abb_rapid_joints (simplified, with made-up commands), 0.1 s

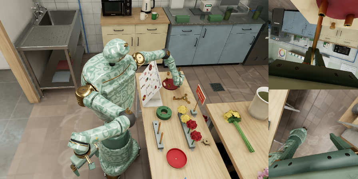R joints 95 -9 67 108 23 145 22, 332 -484 1242, 0 0 -100, 0 -100 0, 110. L joints 55 79 -109 79 68 -109 5, 181 755 963, -40 87 -27, -91 -42 -1, 13. Torso joints 440. Base. Camera 736 -646 2118, -45 56 -70, 77 64 2
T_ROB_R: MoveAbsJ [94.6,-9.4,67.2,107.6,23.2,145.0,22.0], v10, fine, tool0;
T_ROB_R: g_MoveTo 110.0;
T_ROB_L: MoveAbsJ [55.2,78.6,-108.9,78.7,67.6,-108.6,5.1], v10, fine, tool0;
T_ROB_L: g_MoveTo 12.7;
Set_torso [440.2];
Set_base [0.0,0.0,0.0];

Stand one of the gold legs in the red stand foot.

T_ROB_L: MoveAbsJ [55.0,78.4,-108.9,78.4,67.6,-108.4,5.1], v20, fine, tool0;
T_ROB_L: g_MoveTo 0.0;
Set_base [0.1,-0.1,0.0];
